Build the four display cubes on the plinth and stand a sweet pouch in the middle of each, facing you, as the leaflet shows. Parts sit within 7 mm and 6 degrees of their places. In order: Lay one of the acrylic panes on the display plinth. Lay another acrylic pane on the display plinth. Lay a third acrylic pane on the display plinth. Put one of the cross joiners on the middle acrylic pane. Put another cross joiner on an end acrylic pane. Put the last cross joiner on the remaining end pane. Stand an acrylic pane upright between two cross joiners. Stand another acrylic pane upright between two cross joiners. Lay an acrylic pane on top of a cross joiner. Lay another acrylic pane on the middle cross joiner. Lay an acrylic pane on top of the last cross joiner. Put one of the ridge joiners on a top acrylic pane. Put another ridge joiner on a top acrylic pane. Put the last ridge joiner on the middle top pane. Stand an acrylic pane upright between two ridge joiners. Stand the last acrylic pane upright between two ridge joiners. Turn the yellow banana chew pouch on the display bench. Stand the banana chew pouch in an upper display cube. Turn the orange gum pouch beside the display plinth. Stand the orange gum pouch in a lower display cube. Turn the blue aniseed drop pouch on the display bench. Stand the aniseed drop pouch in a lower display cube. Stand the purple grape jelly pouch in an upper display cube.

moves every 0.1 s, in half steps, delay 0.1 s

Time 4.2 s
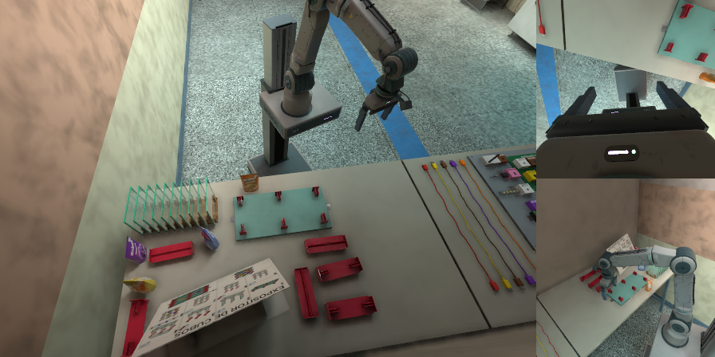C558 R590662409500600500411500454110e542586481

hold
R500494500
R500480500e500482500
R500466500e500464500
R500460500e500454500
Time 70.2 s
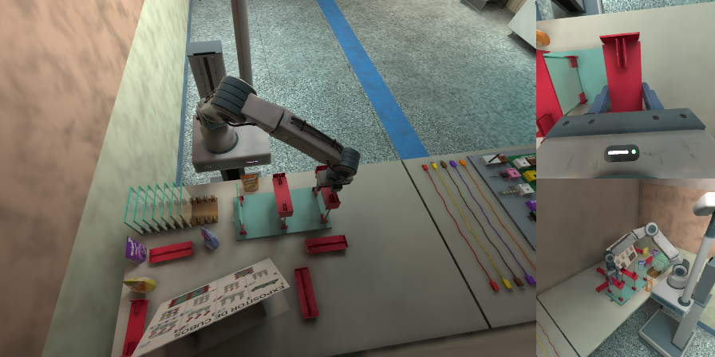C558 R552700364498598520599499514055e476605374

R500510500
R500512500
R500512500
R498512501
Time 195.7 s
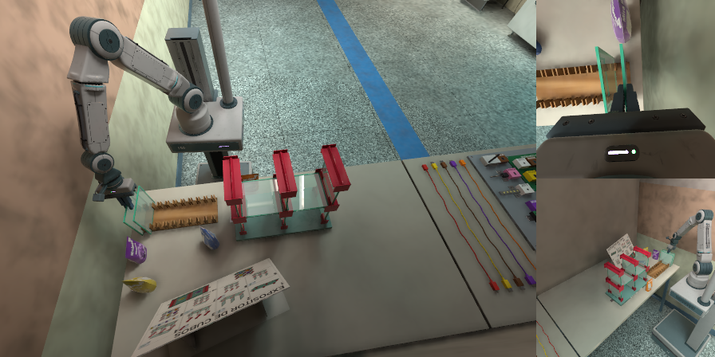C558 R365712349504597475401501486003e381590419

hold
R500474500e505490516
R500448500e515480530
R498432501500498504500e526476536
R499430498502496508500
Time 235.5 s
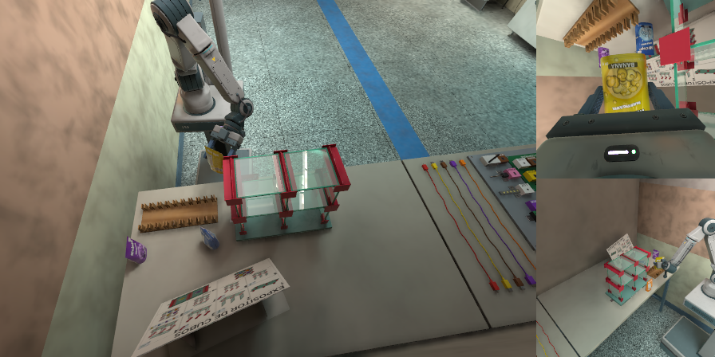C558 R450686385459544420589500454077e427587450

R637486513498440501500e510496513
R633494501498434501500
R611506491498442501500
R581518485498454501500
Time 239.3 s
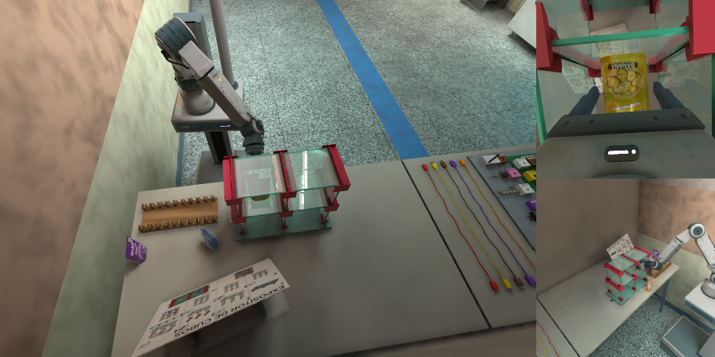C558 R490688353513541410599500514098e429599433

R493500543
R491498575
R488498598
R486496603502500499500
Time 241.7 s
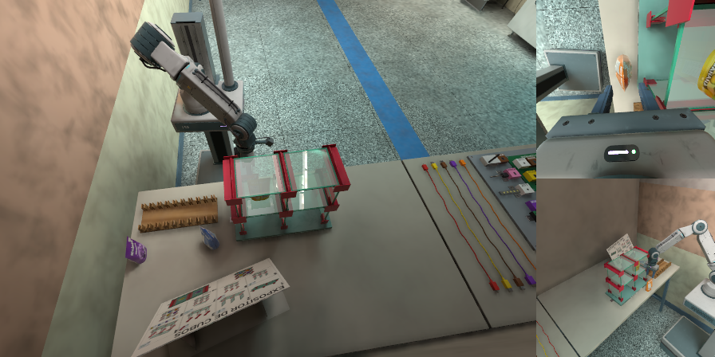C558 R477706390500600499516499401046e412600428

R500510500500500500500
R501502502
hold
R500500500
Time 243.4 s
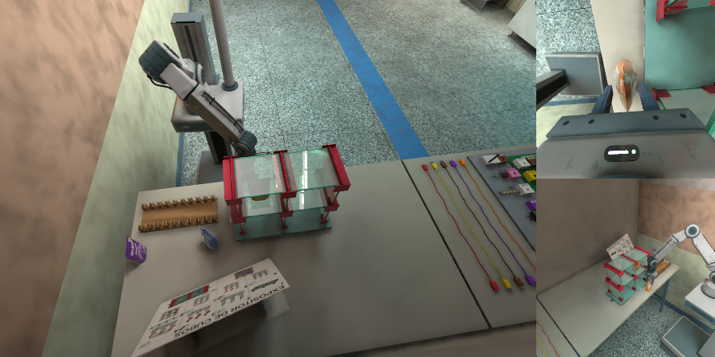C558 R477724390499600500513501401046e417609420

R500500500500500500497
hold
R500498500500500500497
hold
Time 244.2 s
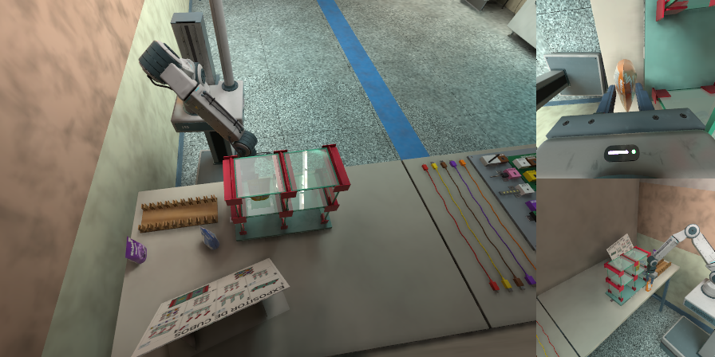C558 R477724390499600501513501401035e417609420

R500500500500500500497
hold
R500500500500500500497
hold
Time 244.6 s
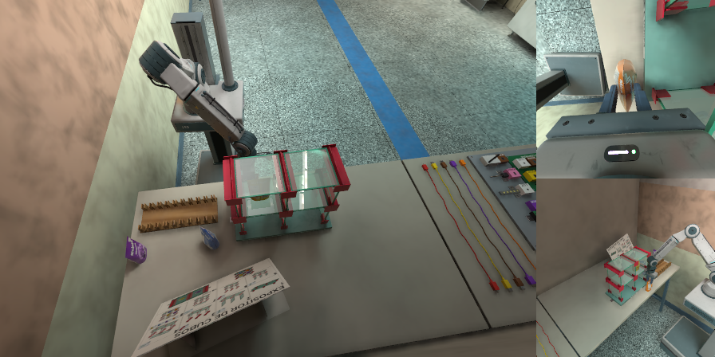C558 R477724390499600501513501401026e417609420

R500500500500500500497
hold
R500500500500500500497
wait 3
R500494500500510500497
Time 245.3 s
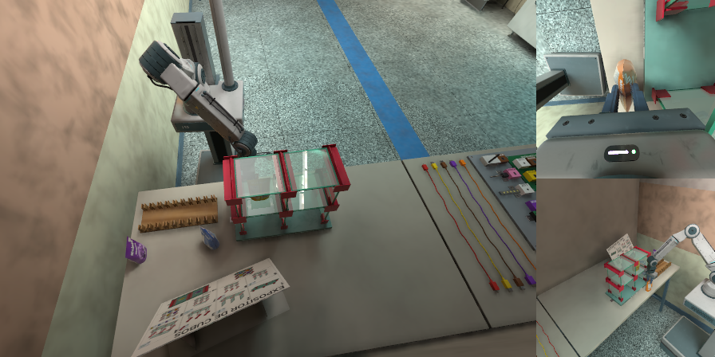C558 R477724390499600501513501401022e417609420

R500488500500524500500
R500488500499542498500
R500494500499556498500e510490513
R500498500500566500500
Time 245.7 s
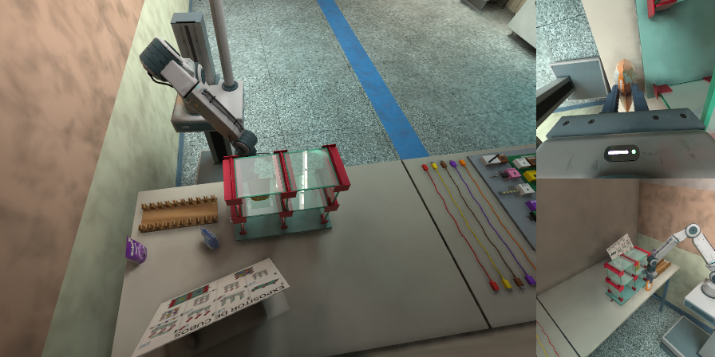C558 R477723390500600500497500400022e418607422

R500498500500570500500
R500498500500572500500
R500500500500572500500
R500500500500572500500
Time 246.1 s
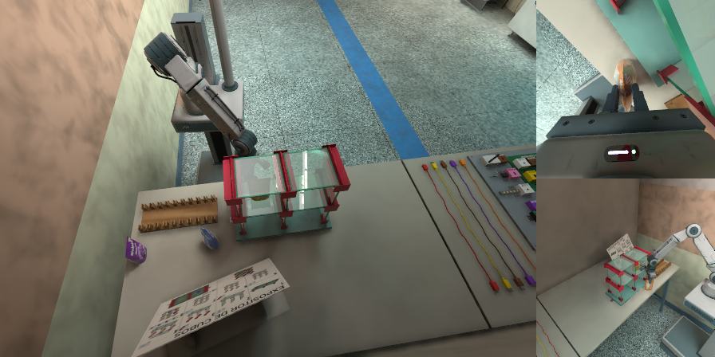C558 R477723390500600501450500413022e421605425

R501500502500570500500
R501498502500570500500
R500498500500572500500
R500498500500572500500
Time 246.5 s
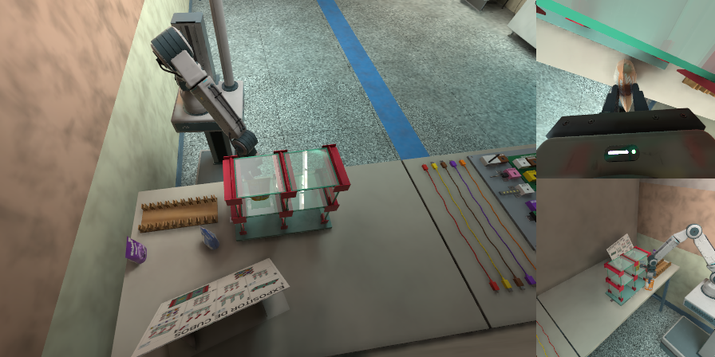C558 R477723390500600501411500455022e428602429

R500500500500572500500e518494511
R500500500500572500500
R499500498500572500500
R500498500500572500500
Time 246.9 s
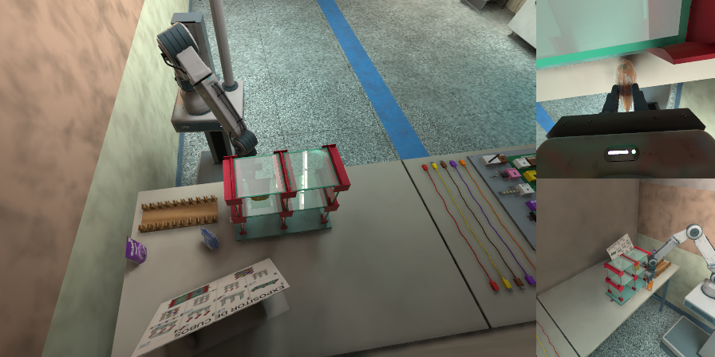C558 R477723390500600501400500499022e430601431

R500498500500572500500
R500500500500570500500
R500500500500570500500
R502498499497572499500
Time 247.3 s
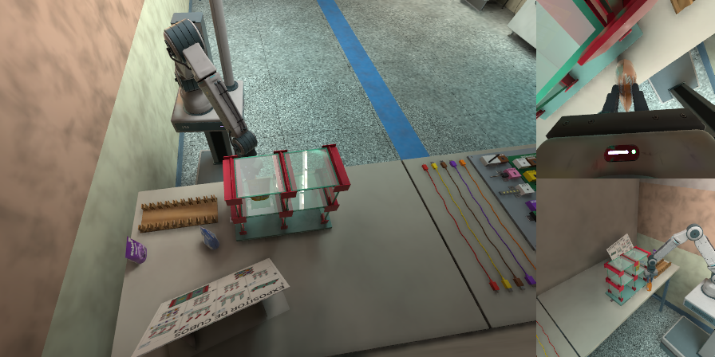C558 R477723390500600501416500554022e436600435

R500498500498572501500
R500500500500572500500
R499500498500572500500
R499500498500572500500e513498511
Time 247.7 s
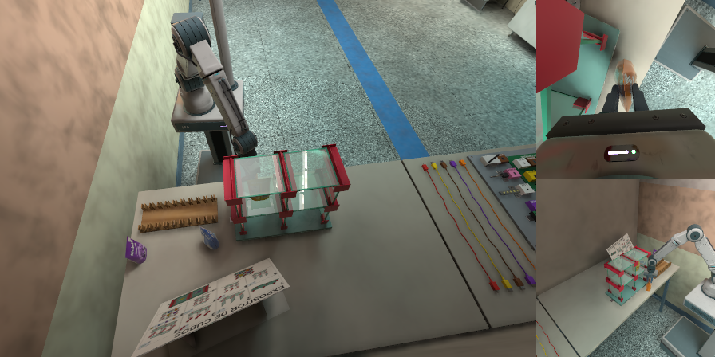C558 R477723390500600500455500589022e441599438

R500498500500570500500
R498498501500570500500
R500500500499572498500
R500502500499568498500
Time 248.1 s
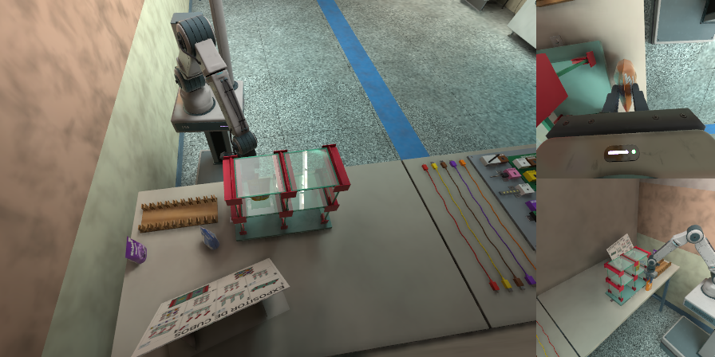C558 R477723390500600500504500600022e445599441

R500504500500560500500
R500506500500544500500
R500508500500528500500
R498506501500514500500
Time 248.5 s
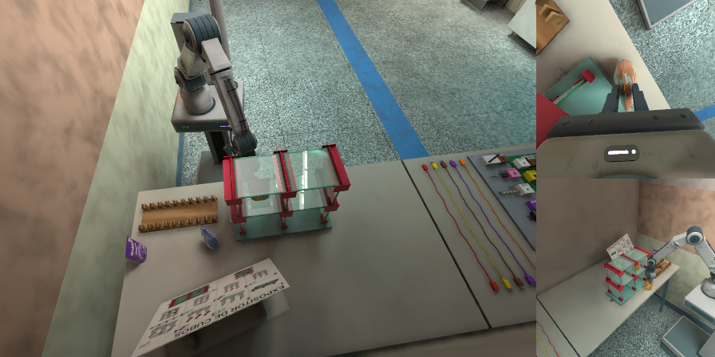C558 R477723390500600500539500592022e448600442

hold
hold
R500500500
R500500500500500500522
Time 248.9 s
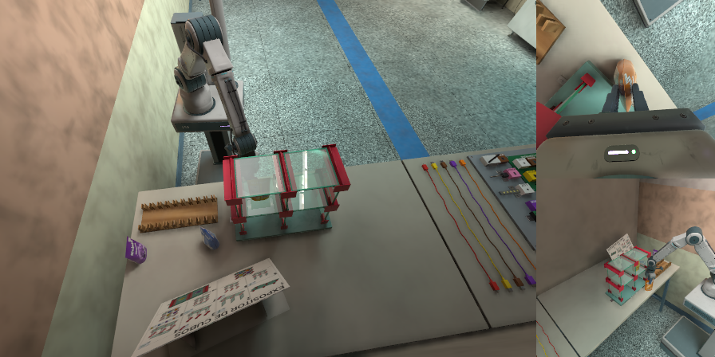C558 R477724390500600500545500589022e448600442

hold
hold
hold
R500496500
R500474500
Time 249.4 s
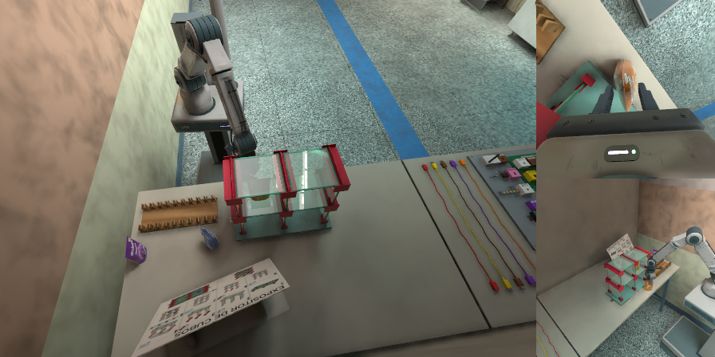C558 R477724390500600500545500589044e448600442

R498452501
R498444501498496501500
R498452504499488503500
R495464515499472505500
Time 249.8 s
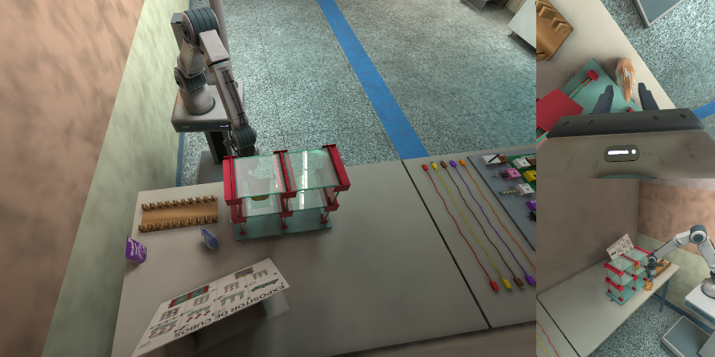C558 R477715390500600499543501590044e446597446

R489472525497454511540
R486476536498442517540
R487476538500436523540
R489480532502434527519
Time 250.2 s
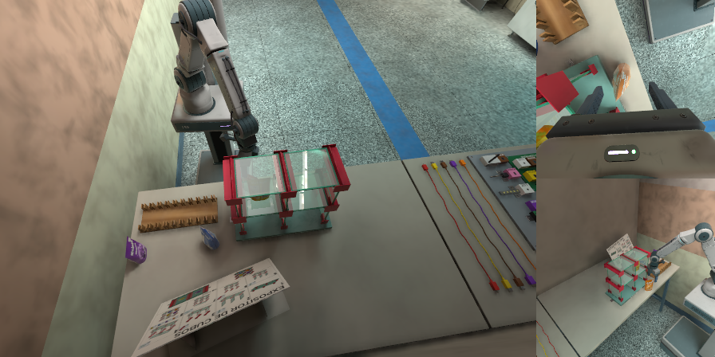C558 R475709396492600497511504599092e444592452

R490486527505434529500
R492490521509436532500
R492492518511438535500
R492492518514440536500
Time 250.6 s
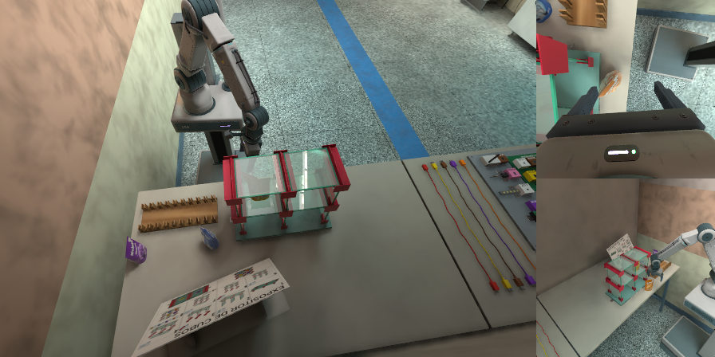C558 R473706401473596492464497593102e446591456

R491492517517442537500e520512495
R491492517521442536500
R491494519524444537500
R492494526525444539500
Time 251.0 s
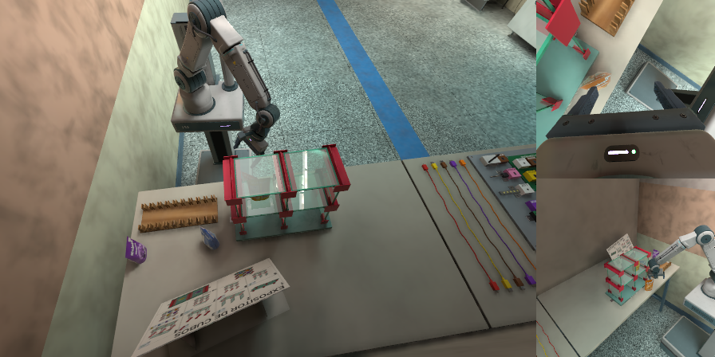C558 R471705404453588489432473568102e450593456

R494494529525446539500
R500504535527446538500
R506516534528448537500
R517532525527446538500
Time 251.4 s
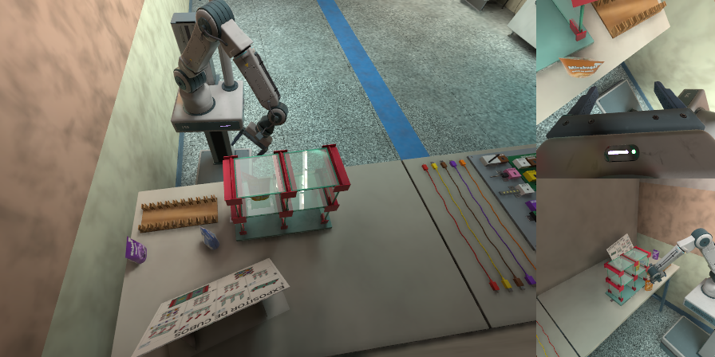C558 R470705411437575482424443530102e456596456

R522542510526444536500
R524546502526444536500
R523540496525444534500
R521536492525444534500
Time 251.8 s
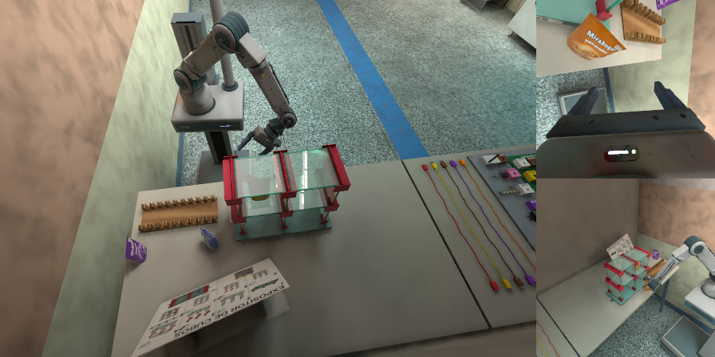C558 R474713413428562467438422489102e467605455

R519530493524444537500
R515526494525444539500
R515522494526446540500
R512518493526448540500
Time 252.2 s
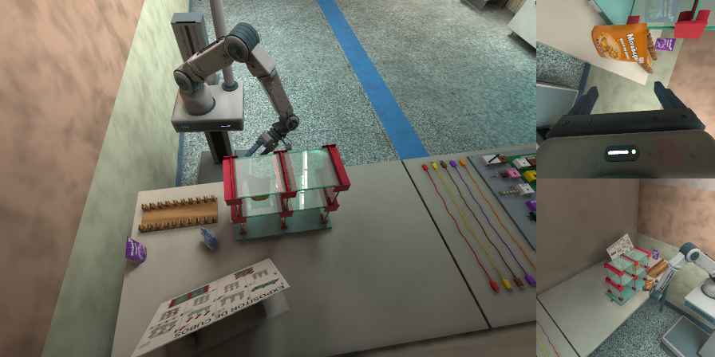C558 R478719411430550449472415455102e475613455

R512516493527452542500
R510514494527454547500
R510514494528454548500
R508512493527456549500
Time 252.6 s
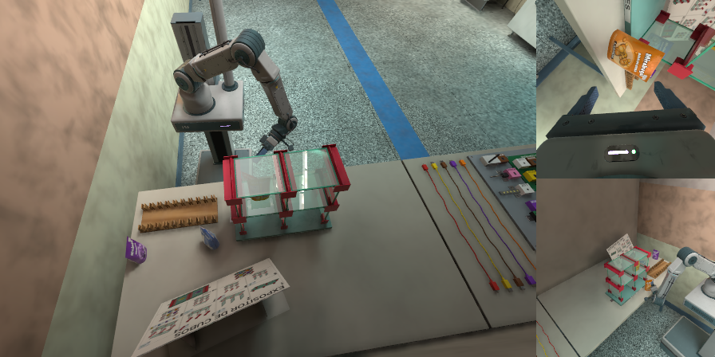C558 R481723410438539433524427435102e481620456

R508508493527458549500
R508508493528460551500
R509510495529460553500
R508510493527462554500
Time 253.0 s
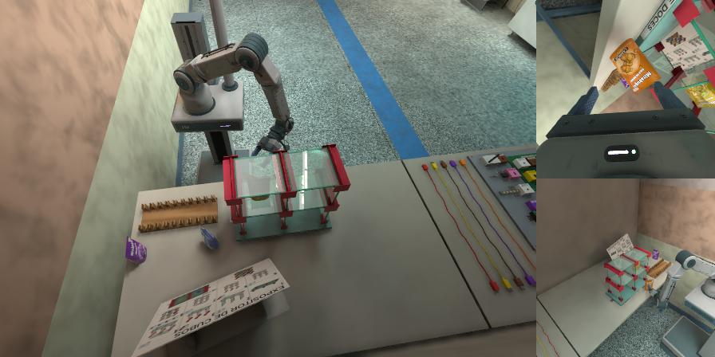C558 R482725409445533423561453436102e483623457

R509512492527464554500e507518492
R510514489524468549500
R506514487520472539500
R500512484514482524500
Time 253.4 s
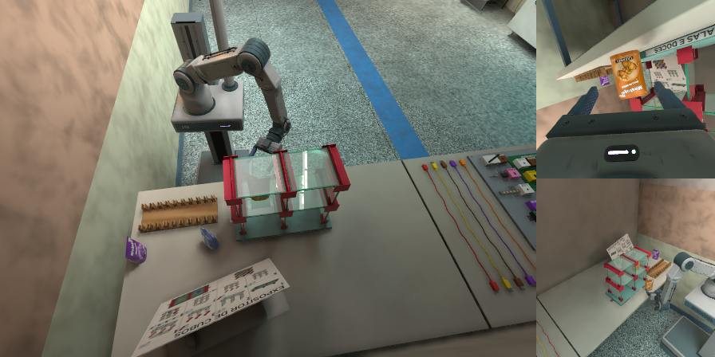C558 R485728406455529416587494451102e484627455

R493510481507492512500
R493506483
hold
hold
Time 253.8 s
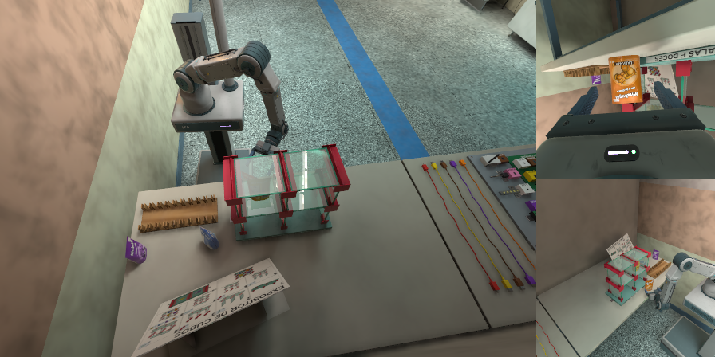C558 R484729403456529415589500454102e484627454

hold
R499500498
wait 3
R491506484500498500500
R481510467
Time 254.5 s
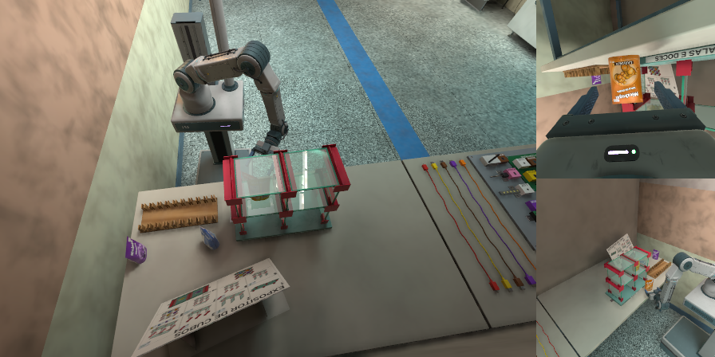C558 R484729403456529415589500454102e484627454

R474514455
R476514454
R477516456
R477514456
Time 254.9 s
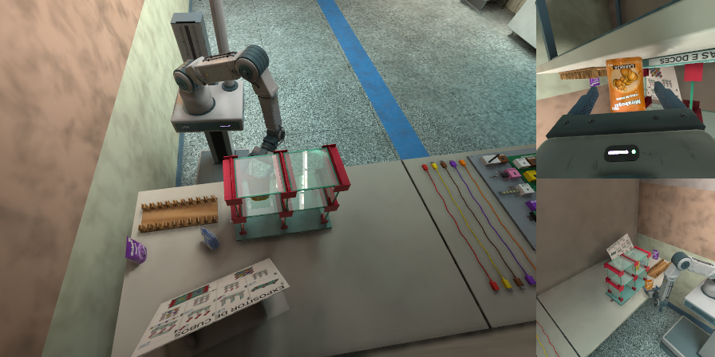C558 R479732395457529415589500455102e483629450

R479514459
R484510468
R492506482
hold
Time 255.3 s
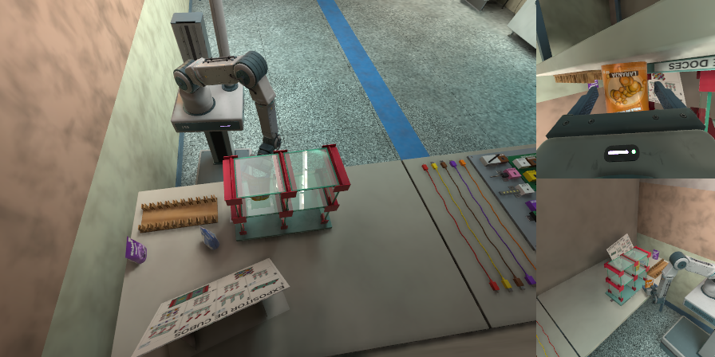C558 R475735387457529415589500455102e481632445

hold
R500500500500500500472
hold
hold
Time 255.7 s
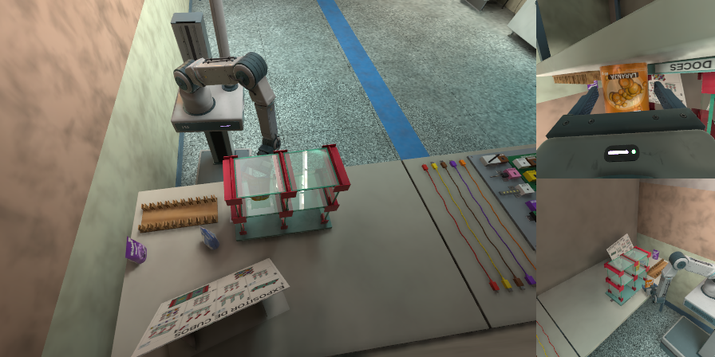C558 R475735386457529415589500455088e481632445

hold
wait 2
R498478501
R501460502500498500500
R517456509500494500500
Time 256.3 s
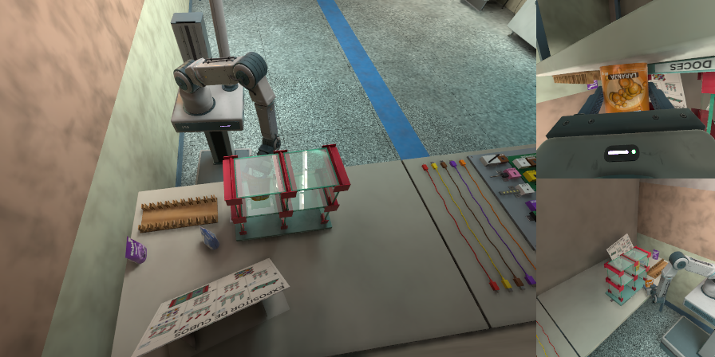C558 R475734386457529415589500455077e481631445

R537468516500488500500
R572476520500478500500
R601482522500468500500
R623486516500458500500
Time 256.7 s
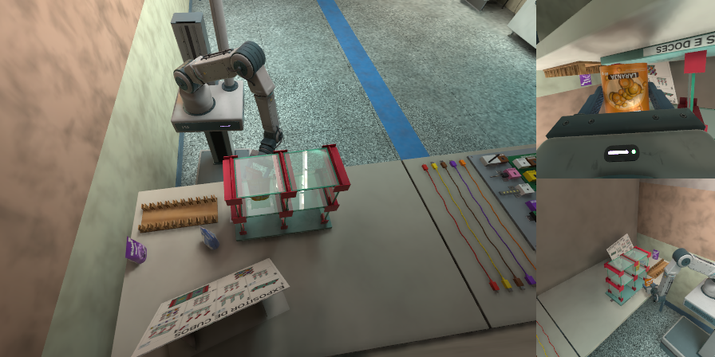C558 R482726389465530411593500463077e480624449

R635492509500450500500
R635500505498450501500
R629508503500454500500
R608514499500464500500
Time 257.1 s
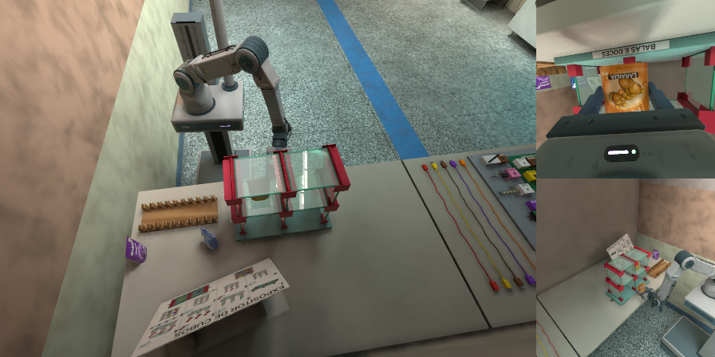C558 R512725392498529404600501498077e484626456

R579514493499476498500
R545512483499486498500
R522506474
R506502478
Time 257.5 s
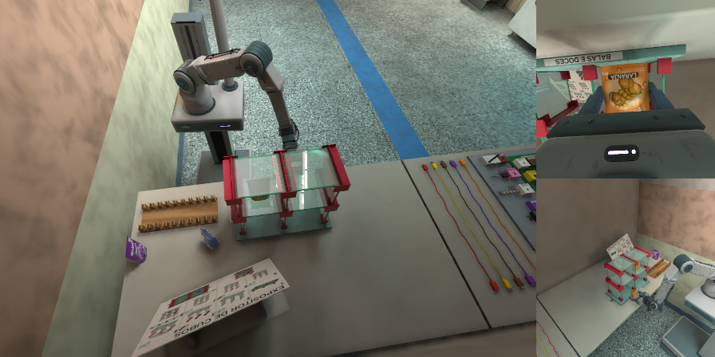C558 R527728390513529405599500514077e486630456

hold
hold
hold
hold
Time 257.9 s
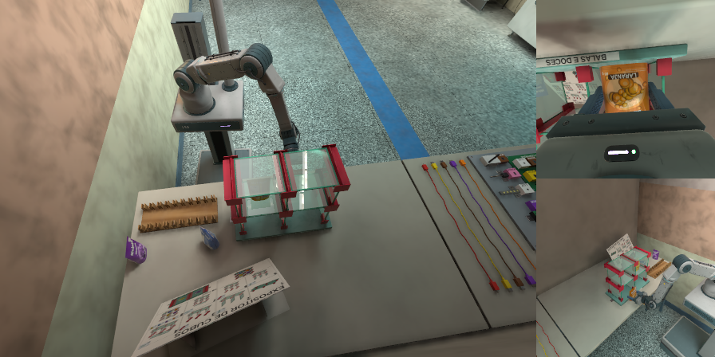C558 R528728388513529405599500514077e486630455

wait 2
R500500477
R502500452e490510471
R504502435
R506500431500498500500
